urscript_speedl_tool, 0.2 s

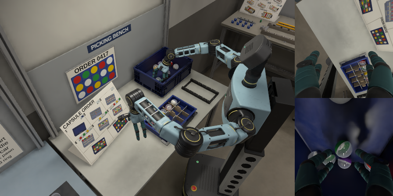R 83 1089 1255, -38 92 -14, 71 19 -68, 54, tips 19 -35 131, 19 35 131, -19 35 131, -19 -35 131. L -56 910 662, 0 100 0, -40 0 92, 112, tips 18 66 131, 19 -66 131, -19 -66 131, -19 66 131. Base. Camera 1160, 0 72 69, 100 0 0

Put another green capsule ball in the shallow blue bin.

speedl(in_tool([-0.001, 0.000, 0.043, 0.00, 0.00, 0.00]), a=5) # right
rq_move(128) # right
set_thumb([0.000, 0.000, 0.000]) # right
set_index([0.000, 0.000, 0.000]) # right
set_middle([0.000, 0.000, 0.000]) # right
set_ring([0.000, 0.000, 0.000]) # right
speedl(in_tool([0.002, 0.001, 0.001, 0.00, 0.00, 0.00]), a=5) # left
rq_move(0) # left
set_thumb([0.000, 0.000, 0.000]) # left
set_index([0.000, 0.000, 0.000]) # left
set_middle([0.000, 0.000, 0.000]) # left
set_ring([0.000, 0.000, 0.000]) # left
set_base([0.000, 0.000, 0.00])
